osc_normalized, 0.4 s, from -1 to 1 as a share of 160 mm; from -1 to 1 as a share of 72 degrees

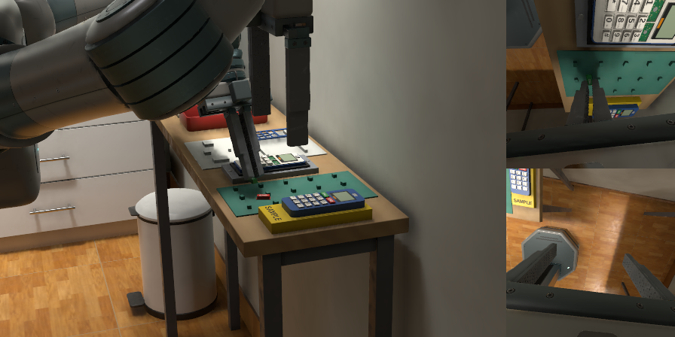R 417 -363 254, 0 0 -100, 0 -100 0, 128. L 499 29 42, 8 -49 -87, 99 16 0, 8. Camera 92 -1325 555, 27 90 -34, 95 -30 -3

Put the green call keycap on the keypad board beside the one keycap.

[-0.001, 0.002, 0.001, 0.000, 0.000, 0.000, -1.00, 0.283, 0.428, 0.032, 0.001, -0.005, -0.086, 0.88]
